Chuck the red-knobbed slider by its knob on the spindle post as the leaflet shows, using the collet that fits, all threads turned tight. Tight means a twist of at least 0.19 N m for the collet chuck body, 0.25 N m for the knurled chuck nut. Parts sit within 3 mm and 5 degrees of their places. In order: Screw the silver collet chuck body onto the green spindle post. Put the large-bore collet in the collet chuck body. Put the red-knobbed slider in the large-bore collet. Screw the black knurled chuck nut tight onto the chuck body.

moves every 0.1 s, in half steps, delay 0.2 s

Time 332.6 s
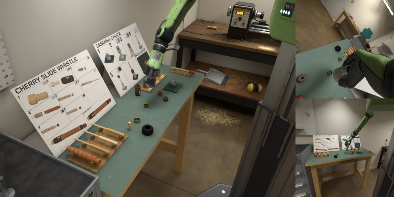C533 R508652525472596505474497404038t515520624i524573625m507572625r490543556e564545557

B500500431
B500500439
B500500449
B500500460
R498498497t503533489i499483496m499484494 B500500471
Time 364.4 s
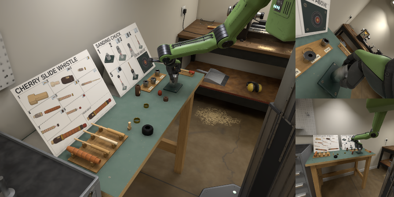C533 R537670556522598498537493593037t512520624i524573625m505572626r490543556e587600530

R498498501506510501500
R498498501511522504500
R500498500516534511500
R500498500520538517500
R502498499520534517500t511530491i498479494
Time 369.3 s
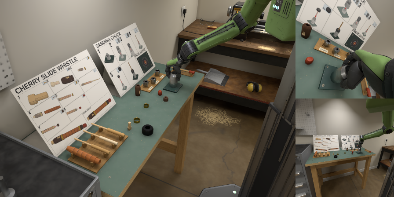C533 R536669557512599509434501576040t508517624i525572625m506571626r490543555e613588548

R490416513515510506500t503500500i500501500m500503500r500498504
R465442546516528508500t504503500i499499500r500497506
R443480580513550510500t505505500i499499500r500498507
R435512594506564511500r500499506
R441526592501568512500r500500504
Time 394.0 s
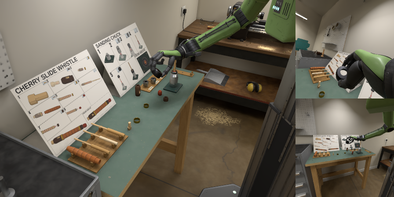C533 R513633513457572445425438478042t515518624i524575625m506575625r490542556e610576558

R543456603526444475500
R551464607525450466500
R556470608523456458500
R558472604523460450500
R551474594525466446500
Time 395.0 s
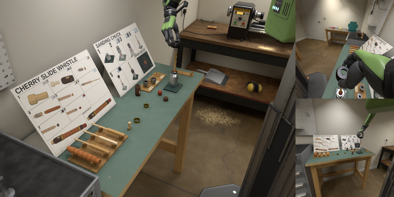C533 R535621557537589473445498417042t515518624i524575625m506575625r490542556e569528565

hold
hold
hold
hold
R502506499501502502500
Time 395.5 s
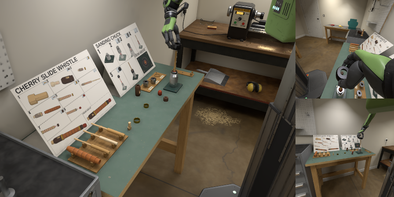C533 R535622557537589474444499417042t515518624i524575625m506575625r490542556e569528565

R504516499505506504500
R503532500510516503500
R502544499513530500500
R503554500509548498500
R502558503504564499500
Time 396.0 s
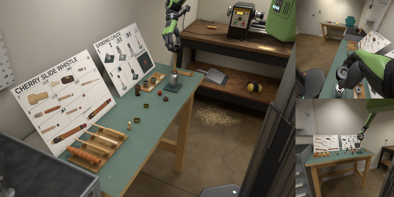C533 R536629557533591476435503424042t515518624i524575625m506575625r490542556e572529567

R504562505503574500500
R505562504503576500500
R507566502501578502500
R506564501501574502500
R503554500501564502500t501529493m501487497r500501500
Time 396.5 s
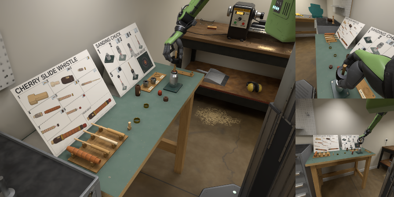C533 R536645557514592463403506477042t515518624i524575626m506575625r490542556e592541571

R502542499500550500500
R502530499500536500500
R502522499502526499500
R500518500503522500500
R499516498501518502500t505529493m499486496
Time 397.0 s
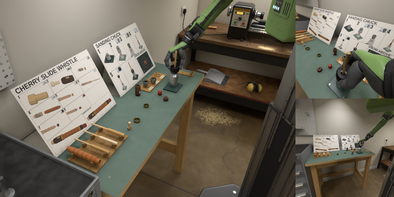C533 R537655557498592461402506520042t513518624i524575626m507576626r490543556e605552570

R502512499500516500500
R502510499500514500500
R500510500500512500500
R499508498500508500500
R499504498500504500500
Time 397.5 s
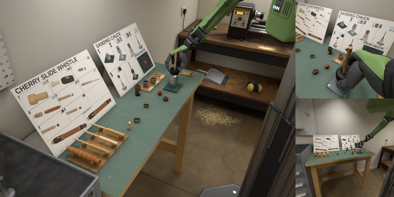C533 R537658557492592462406505533042t514517624i524575626m507575625r490543556e610557568

R499502498500504500500
R497502500499514496500
R499502498498530491500
R499504498502550489500
R502502496503566490500
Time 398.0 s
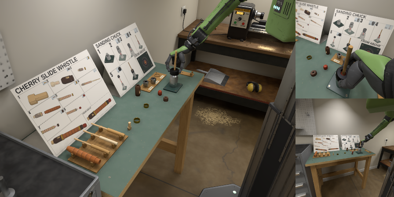C533 R537659557490592462411508544042t514517624i524574625m507575625r490543556e610557568

R505500496504582495500t505531492i497487497m500489497
R506500495504594502500
R508502494504602505500
R507502492503604508500
R503502490504604505500t507531492
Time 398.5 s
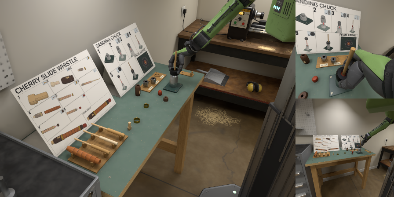C533 R537659557469593480464508593043t513516624i523573625m507574625r490543556e616567563

R500502490502604503500
R497502490501602502500
R496502491503602500500
R494502492506598501500
R492502493508588501500
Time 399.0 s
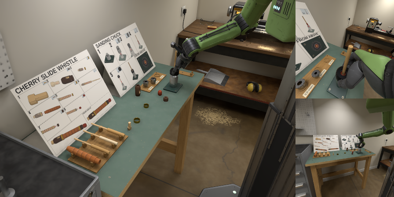C533 R537659556464592515552506585043t516517624i523575625m507575625r490543556e610594543

R494502495508568501500t502530492i499484497m499488497
R495502496507548500500
R496500498504526499500
hold
Rt501528492m500486496
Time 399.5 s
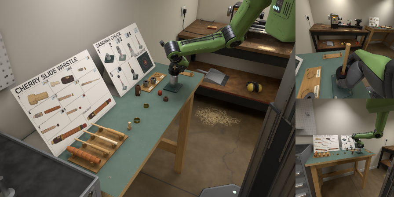C533 R537659555478590537589502546042t517518624i524576626m506576625r490543556e595601532

hold
R498502501t501521495i498487497m500489497
R498500501t500507499i499495499m500496499
R500498503500496500500t500499500i500501500m500501500
R501498504497476500500t500498500i500502500m500502500
R502500506493452500500t500497500i500503500m500503500
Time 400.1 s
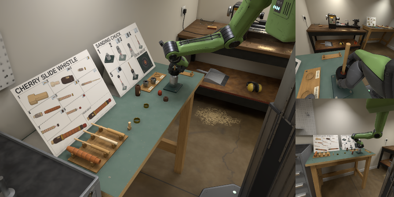C533 R537659555478590537588503547045t517517624i524577626m506577625r490543556e595601532

R504500509492424499500t500496500i500503500m500503500
R506502511492402499500t499493500i500506500m500507500r500498504
R506504511494390499500i500504500m500505500r500497506
R504504509496388501500t499497500i500502500m500502500r500498507
R500504507497388500500r500499506
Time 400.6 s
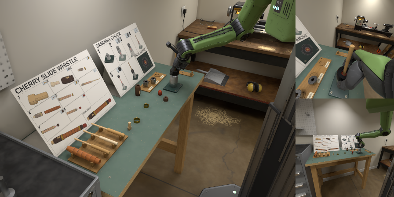C533 R537659557463592509538506592058t516511624i524584626m506584626r490541559e613590546

R496502505496386498500t499506500i500497500m500496500r500500505
R495502506496386495500i500496500m500495500
R492502506496390495500i500496500m500495500
R492502506496400498500t500504500i500495500m500495500
R495500506496414505500t500504500i500495500m500495500
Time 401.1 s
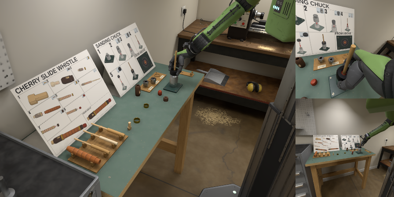C533 R537660557477593472442510581050t515515624i524580626m506580626r490541566e614563565

R496500505500430510500t500499500i500495500m500494500
R498498504501450512500i500494500m500500499
R498500501500490503500i500494500
R500500500497530492500t500513498i499494498m500494498r500500499
R502502496499562488500t502527495i499489497m500487497r500500497
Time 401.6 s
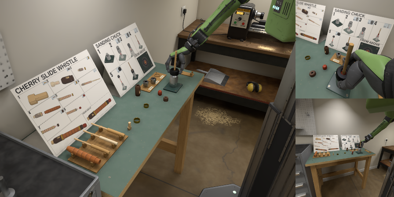C533 R536660557489592462409506542047t515513624i524574626m506577625r490541566e611559567

R505500496503580490500t504536490i498484495m499483495
R506498495503596498500i498484496r500500497
R508498494502608503500t505535490i498484496m500483495r500500497
R508498494504614505500
R506498491504616505500r500500497
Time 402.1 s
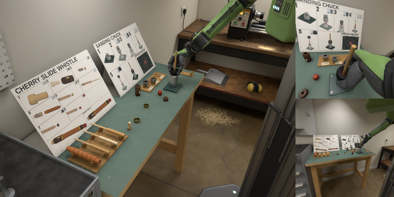C533 R537660557470593478461509592042t514516624i524573625m506574625r490541562e617568562

R503498490502616503500
R500498490504616502500t505535490i497483496r500501497
R497498490506614501500
R494498489508610501500t504527494i498487497m499487496
R494498489510592500500t501509499i500495499m500495499r500499501
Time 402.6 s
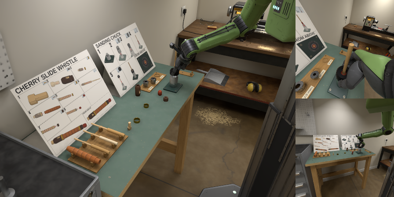C533 R537660556465592518559507580042t515517624i524574625m506574625r490542558e608596541

R495498494510566500500t499499500i501500500m500501500
R499498498504514499500t498497500i500501500m501501500
R504498505496466501500t498496500i500502500m500502500
R506496511490422500500t499495500i499502500m500503500
R505498514492398499500t500493500i499507500m500507500r500500503
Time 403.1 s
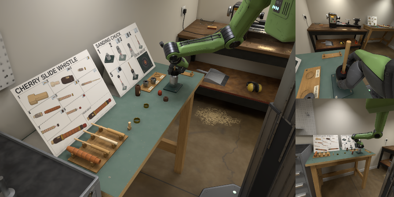C533 R537660555474591533584504555048t515515624i525578626m506578625r490541559e599601533

R504500512493386498500t500496500r500500505
R500502510496384498500i499504500m500503500r500500506
R499500508499384498500
R499500508498384497500t500506500i500496500m500496500r500500503
R495500506496384495500m500495500r500500501
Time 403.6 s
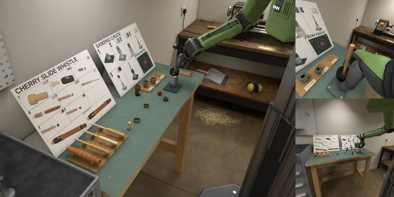C533 R537660557463593494502507600060t515509624i524584626m506584625r490540565e617580554

R492502506495388494500i500495500m500495500
R492502506496398498500t500504500i500495500m500495500
R492500506496408505500t500504500i500495500m500495500
R495498504498426511500t500499500i500494500m500495500
R498498504501448512500i500494500m500500499
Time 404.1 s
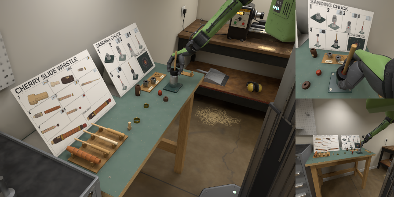C533 R536660557486593465420510559047t515515624i524577626m506577626r490540566e612559567

R500500503500488503500t500501500i500499500m500499500
R500500500498530494500t501515498i499494498m500494498r500500499
R500502497499562488500t502528494i498488497m500487497r500500497
R505498496503580490500t504537490i498483496m499484495
R506498495503596498500m499484495r500500497
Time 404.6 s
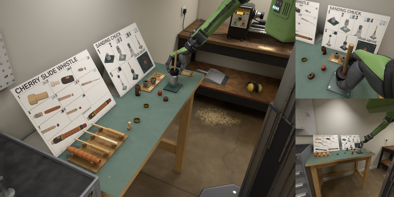C533 R536660557485592464420510559044t514515624i524573625m507575625r490540565e612559567

R509498496504608505500t505536490i498483496m499483495r500500497
R508498494504614505500t506536490
R507498492504616505500r500500497
R503498490502616503500
R500498490503616500500r500501497
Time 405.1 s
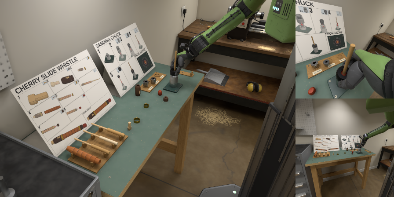C533 R537660557462592493502508600043t514516624i524573625m506574625r490540560e618580555

R499498488504614499500
R496498488508610501500t503528493i499487497m500487496
R494498489510592500500t501509499i499495499m500495499r500499501
R494498492512570499500t499499500i499500500m500501500
R498498497507538500500t499497500i499500500m500501500
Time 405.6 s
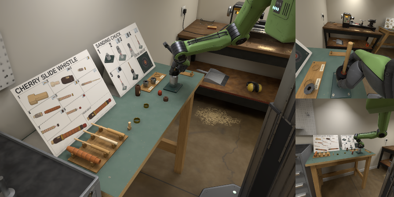C533 R537660556474591532583504555043t516517624i524575626m506576626r490541558e599601534

Rt499495500i500501500m500502500
Rt499495500i500502500m500502500
R501498502500500500500t500494500i500507499m500507499r500500504
Rt500496500i500507499m500506499r500500505
Rt500499500i500504500m500503500r500500505
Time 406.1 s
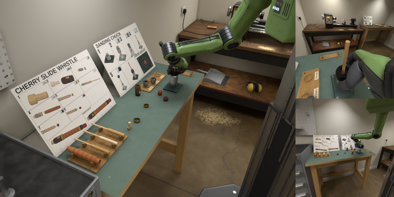C533 R537660555480590539591503541054t515511624i524580626m506580626r490540560e593602531

R500500503500496500500r500500504
R504500505496476501500i500499500
R505498506491452502500
R509498508489422498500
R507500510489398498500
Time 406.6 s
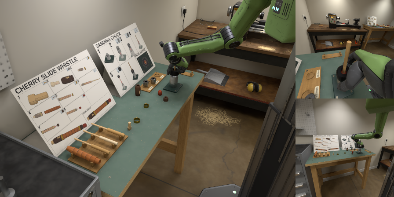C533 R537660556474591533583504555059t515510624i524583625m506583626r490540566e599601534

R504500509493388498500
R502500509496386498500
R498500507496384498500
R495500506496384498500t500504500i500495500m500495499
R494500505495384496500t500505500
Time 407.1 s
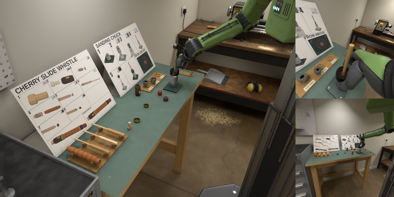C533 R537660557463593494502507600058t515510624i524583625m506583626r490540566e618581554

R492500506495386494500i500495500m500495500
R492502506496396498500t500504500i500495500m500495500
R494500505496410505500t500504500i500495500m500495500
R496498505498428511500t500499500i500495500m500498500
R498498501502448513500t500505500i500498500m500498500
